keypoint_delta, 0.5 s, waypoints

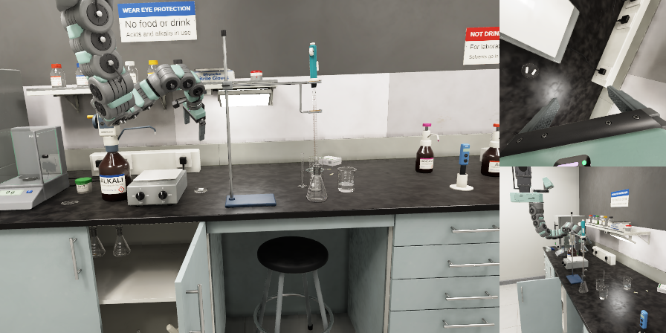R -258 192 1666, -14 77 62, -59 -57 58, 110. Base. Camera 1319, -1 22 98, 100 4 0

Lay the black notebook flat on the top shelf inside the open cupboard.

R485443502431462583538377540 B500500500
